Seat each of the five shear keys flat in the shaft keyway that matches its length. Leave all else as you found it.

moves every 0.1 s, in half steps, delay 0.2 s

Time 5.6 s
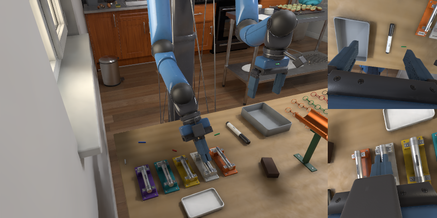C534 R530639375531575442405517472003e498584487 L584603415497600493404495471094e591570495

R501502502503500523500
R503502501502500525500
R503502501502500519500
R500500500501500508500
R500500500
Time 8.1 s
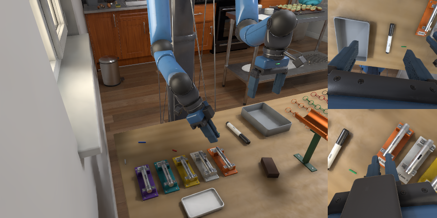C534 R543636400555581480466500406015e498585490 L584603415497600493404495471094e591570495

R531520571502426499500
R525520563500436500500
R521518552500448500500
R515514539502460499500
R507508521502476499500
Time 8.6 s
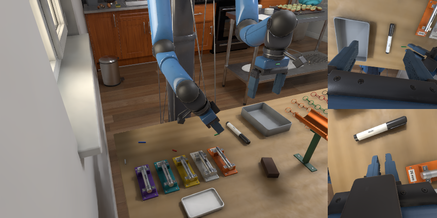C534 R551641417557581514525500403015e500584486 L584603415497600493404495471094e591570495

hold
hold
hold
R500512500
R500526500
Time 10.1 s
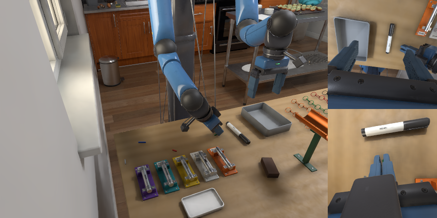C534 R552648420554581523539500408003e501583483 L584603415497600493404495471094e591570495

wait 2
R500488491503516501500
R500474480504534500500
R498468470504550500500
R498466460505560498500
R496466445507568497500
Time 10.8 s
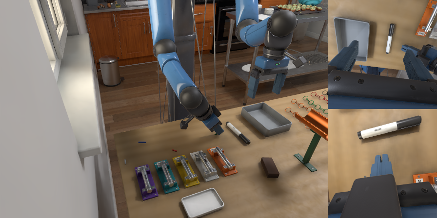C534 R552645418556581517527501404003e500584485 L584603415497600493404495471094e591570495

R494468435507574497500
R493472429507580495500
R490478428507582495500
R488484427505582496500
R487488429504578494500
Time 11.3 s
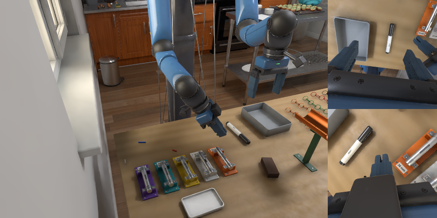C534 R551636402558579483462508408003e499585490 L584603415497600493404495471094e591570495

R489494435503572492500
R489502444502564495500
R492506456501554497500
R494506466500540496500
R496504482501522497500
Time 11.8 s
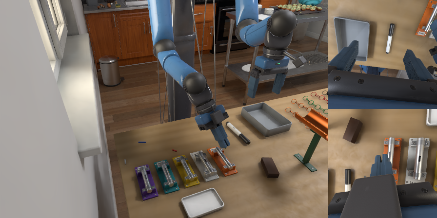C534 R547634383537578449410516460003e501585488 L584603415497600493404495471094e591570495

R498502496
hold
hold
hold
R504508498
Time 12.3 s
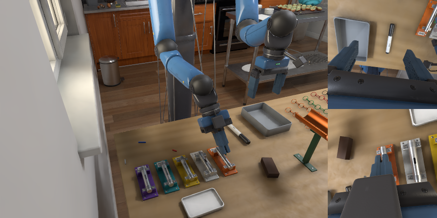C534 R546635379530578445405517473003e502584487 L584603415497600493404495471094e591570495

R505516498
R504516498
R500514500
R500510500
R499506503
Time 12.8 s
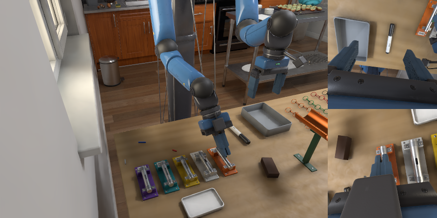C534 R547638379530578445405517473003e503584486 L584603415497600493404495471094e591570495

R497502503
R496502502499500503500
R496502502500500509500
R499502503499500518500
R501502502499500522500
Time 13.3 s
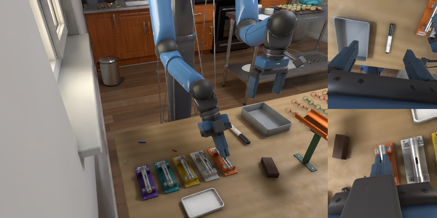C534 R546639379529578444405516473003e503584487 L584603415497600493404495471094e591570495

R503502501499500522500
R501500502499500513500
hold
hold
R500500500500500500512
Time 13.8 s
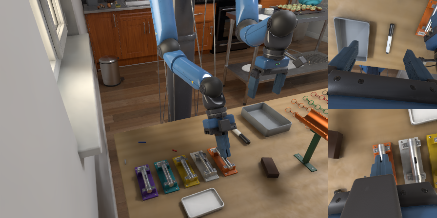C534 R547640379516581443404500473003e505584485 L584603415497600493404495471094e591570495

hold
hold
hold
hold
R500498500
hold
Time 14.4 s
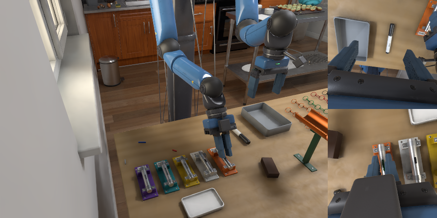C534 R547640379516581444404500473015e505583485 L584603415497600493404495471094e591570495

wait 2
R484484507500516500500
R466470513500532500500
R445470520500544500500
R425476528500554500500
R407486536500566500500
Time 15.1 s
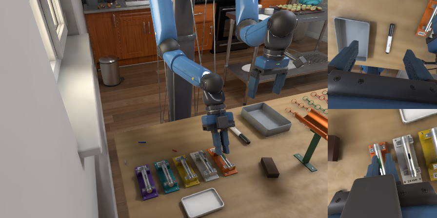C534 R542636381507581442401500489015e504585489 L584603415497600493404495471094e591570495

R395496539499572503500
R388506543499576503500
R385512546500580500500
R384516549500582500500
R385518550501582502500
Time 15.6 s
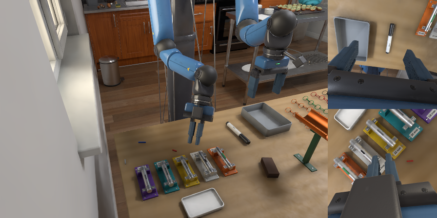C534 R515634392470581449414500551015e500586496 L584603415497600493404495471094e591570495

R389520551501580502500
R396520547501576502500
R407520543501568502500
R418518538501560502500
R433514531500550500500
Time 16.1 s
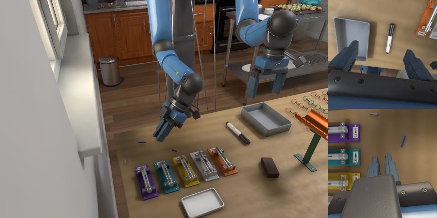C534 R485639405444581483471500596015e498586492 L584603415497600493404495471094e591570495

R451508523500538500500
R473504514501520502500
R492500506501506502500
hold
hold
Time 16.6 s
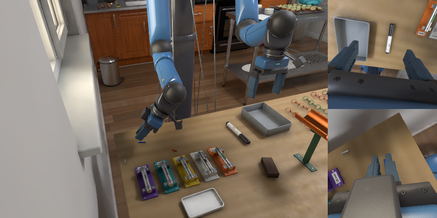C534 R471642412441580503505500600015e497585489 L584603415497600493404495471094e591570495

R502512499
R502526499
R500528500
R500520500
R501510502
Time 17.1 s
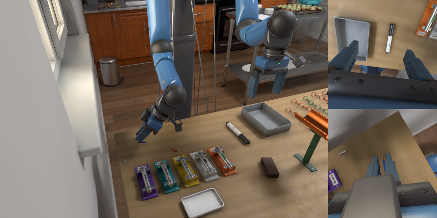C534 R472646412440580503506500600015e497585488 L584603415497600493404495471094e591570495

hold
hold
R500500500499500498485
hold
hold
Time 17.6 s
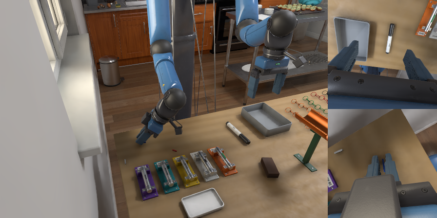C534 R472648412441580503506500600015e497585488 L584603415497600493404495471094e591570495

hold
hold
hold
R503488492500484500500
R509476481498468501500
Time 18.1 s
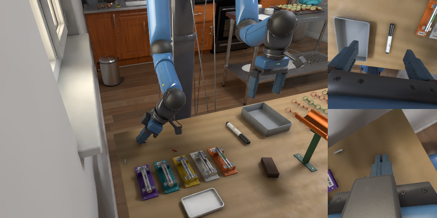C534 R472648412441581503506500600003e497585488 L584603415497600493404495471094e591570495

R515470469496456502500
R519470459494446501500
R527470447493436499500
R532474438493428499500
R534478433493424499500
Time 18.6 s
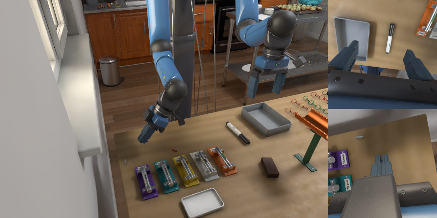C534 R476640402446580474462504592003e496586496 L584603415497600493404495471094e591570495

R537480429492420497500
R539482430493418494500
R541486430495420493500
R541488430497422493500
R539492435497426493500
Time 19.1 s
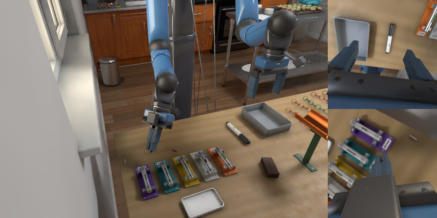C534 R487635383482579441409510541003e495587497 L584603415497600493404495471094e591570495

R535496441497432493500
R530500450499440492500
R525500458501450493500
R519500470502462495500
R511500484501480497500
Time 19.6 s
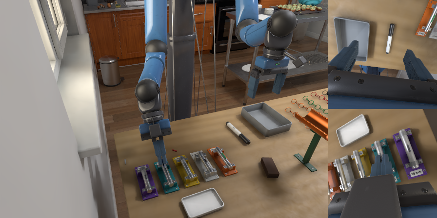C534 R496635368524578442403516482003e491583481 L584603415497600493404495471094e591570495

R503500497500494500500
hold
hold
hold
R502508499
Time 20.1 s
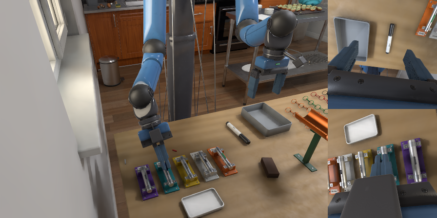C534 R497635366530578444405517473003e490581477 L584603415497600493404495471094e591570495

R503518497
R503518497
R502514499
R501510502
R499506503
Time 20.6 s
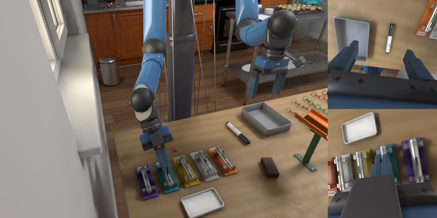C534 R498638365530578444405517473003e490581476 L584603415497600493404495471094e591570495

R496504502
R496502502
R497502503500500509500
R500502504497500519500
R502502504497500523500
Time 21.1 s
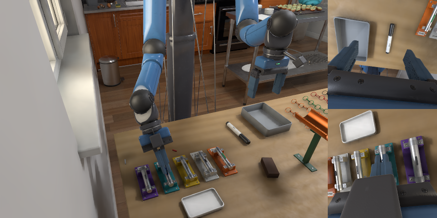C534 R497639365528578444405515473003e490581477 L584603415497600493404495471094e591570495

R503502501499500522500
R503502501499500513500
hold
hold
hold
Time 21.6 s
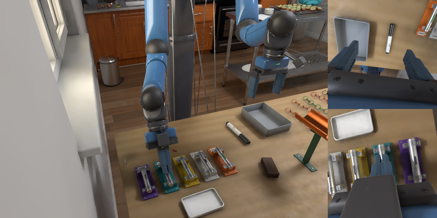C534 R498640365516580443404500473003e493582478 L584603415497600493404495471094e591570495

R500498500501500502512
hold
hold
hold
hold
hold
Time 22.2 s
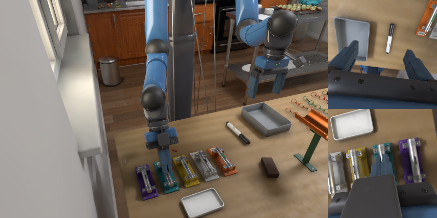C534 R498640365515581443404499473015e493582478 L584603415497600493404495471094e591570495

hold
R501500502
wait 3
R505480517500482500500
R512464538500462500500
R521472567499448498500
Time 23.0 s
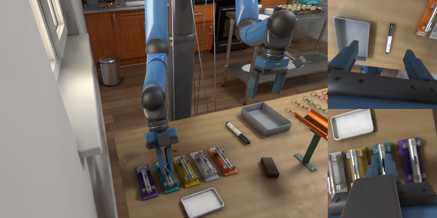C534 R498638367518581444405499468015e492582479 L584603415497600493404495471094e591570495

R527488591499436498500
R529508601499432498500
R529526596499434498500
R525536578500442500500
R516536556502454499500
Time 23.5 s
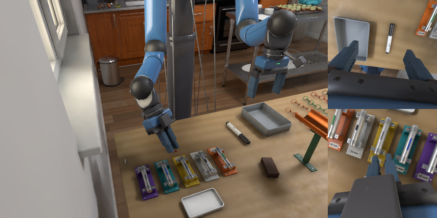C534 R505637390546580462437499422015e491585491 L584603415497600493404495471094e591570495

R508522529502474499500
R502508510
hold
hold
hold
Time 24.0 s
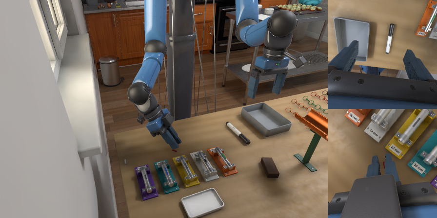C534 R508642398554580474456500410015e491586491 L584603415497600493404495471094e591570495

hold
R499512498500502500500
R499524498
R500526500
R501520502
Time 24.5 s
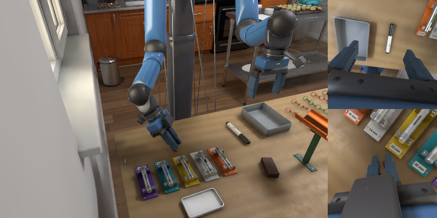C534 R508645398553580473455500411015e491585491 L584603415497600493404495471094e591570495

R501510502
R500502500
hold
R500500500500502500485
hold
hold
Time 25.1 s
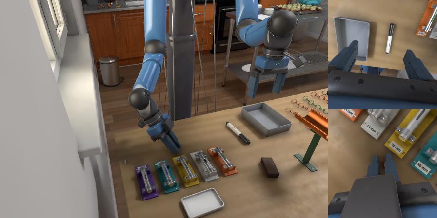C534 R508648398553580473455500411015e491585491 L584603415497600493404495471094e591570495

hold
hold
hold
R493476490501512497500
R482452475502526495500
R467444455504538494500
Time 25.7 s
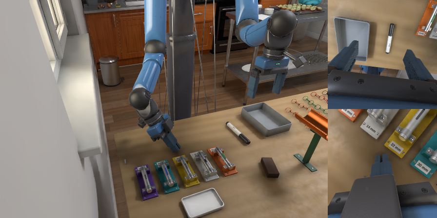C534 R508647397553580472453500412003e491586491 L584603415497600493404495471094e591570495

R451446434505546491500
R440460417506552489500
R433476407506554489500
R433492407504552489500
R436502414502550490500
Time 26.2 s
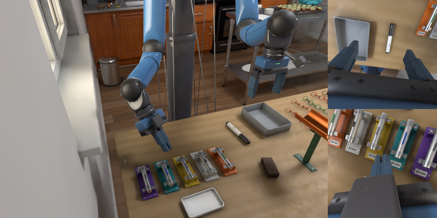C534 R495634381544578455422509438003e487583482 L584603415497600493404495471094e591570495

R445508430501542493500
R461512450500532496500
R480508474499518498500
hold
R500500500
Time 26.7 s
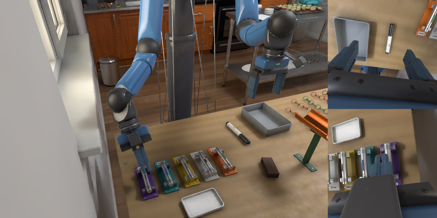C534 R481636361531576442406517472003e484578471 L584603415497600493404495471094e591570495

hold
R501502502
R504510498
R505518498
R504516498
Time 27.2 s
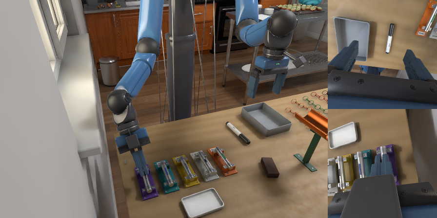C534 R481636361530576442405517473003e484578471 L584603415497600493404495471094e591570495

R500512500
R496506502
hold
R497502503500500509500
R500502504501500517500
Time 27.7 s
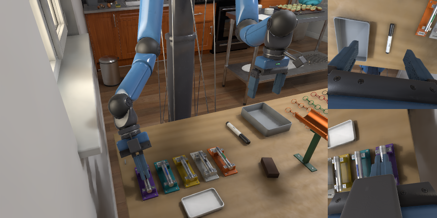C534 R481639361530576442405517473003e483578470 L584603415497600493404495471094e591570495

R501502502501500523500
R503502501501500523500
R503500501500500515500
hold
R500500500
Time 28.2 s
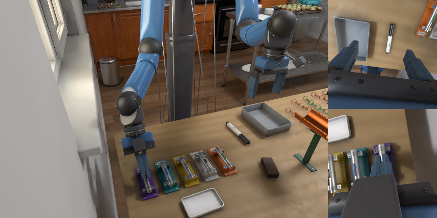C534 R481640361517580442404501473003e487579472 L584603415497600493404495471094e591570495

hold
R500500500500500500512
hold
hold
hold
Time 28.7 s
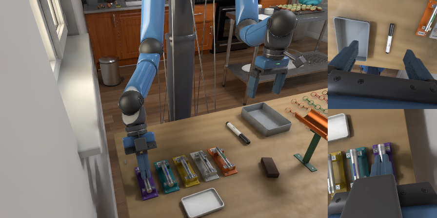C534 R481640361516580442404500473003e487579472 L584603415497600493404495471094e591570495

hold
hold
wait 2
R489480514500502500500
R475464528500506500500
R456470550499508498500
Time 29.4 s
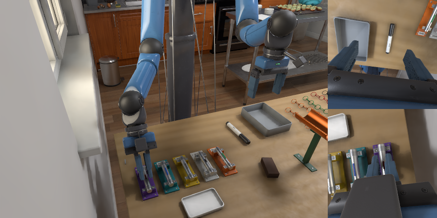C534 R481639361516580442404500473015e487580474 L584603415497600493404495471094e591570495

R442486567497510499500
R436510574497510499500
R441528569498510501500
R452536556498510501500
R465536539500508500500
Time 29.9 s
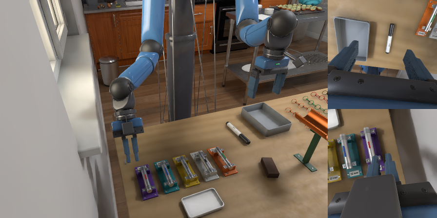C534 R467636377512579440402500481015e487585489 L584603415497600493404495471094e591570495

R482524519
R496508506
hold
hold
R501512502500498500500
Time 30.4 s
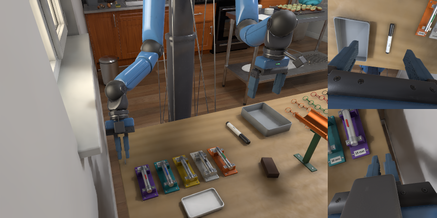C534 R461642384509579439401500486015e487586493 L584603415497600493404495471094e591570495

R501524502500496500500
R501526502
R500520500
R500510500
hold
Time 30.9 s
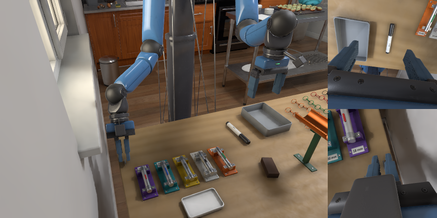C534 R461647385510579439401500484015e487586492 L584603415497600493404495471094e591570495

hold
R501498502500500500485
hold
R500500500
hold
hold
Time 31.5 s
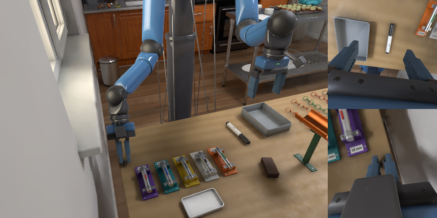C534 R461648385510579439401500484007e487586493 L584603415497600493404495471094e591570495

hold
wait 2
R512478497499498498500
R527458492498496496500
R551452487499496494500
R573454481499496492500
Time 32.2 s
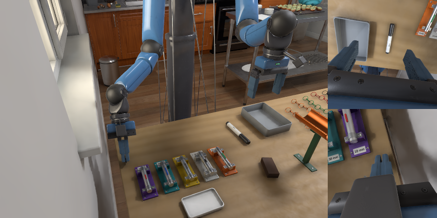C534 R464643384511578439402501483003e487586493 L584603415497600493404495471094e591570495

R592462475500494489500
R604472472500494489500
R607482471500494489500
R607490471500492489500
R602498473500492489500
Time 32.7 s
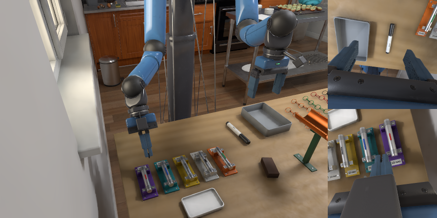C534 R489634377521577440403509478003e491586491 L584603415497600493404495471094e591570495

R593506477500494491500
R574510481501496493500
R556508484499496494500
R529504492
R508502499
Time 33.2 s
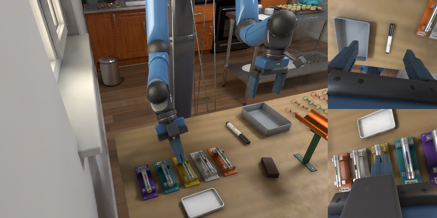C534 R512636370530575441405517473003e494584485 L584603415497600493404495471094e591570495

hold
hold
R502508499
R504518498
R504518498
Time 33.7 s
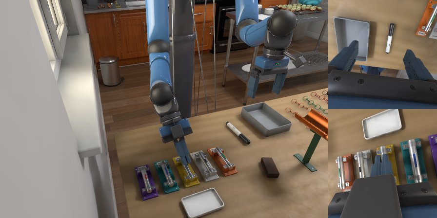C534 R513637370530575441405517473003e495584484 L584603415497600493404495471094e591570495

R502512499
R498504501
R495502502
R497502503500500509500
R499502503499500518500
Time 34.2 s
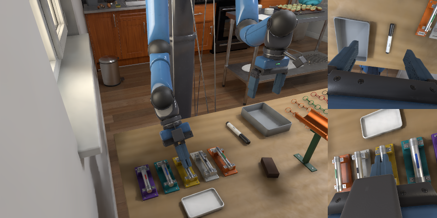C534 R514639370531575441405517473003e495584484 L584603415497600493404495471094e591570495

R501502502500500524500
R503502501501500523500
R503500501499500513500
R500500500
R500500500500500500500
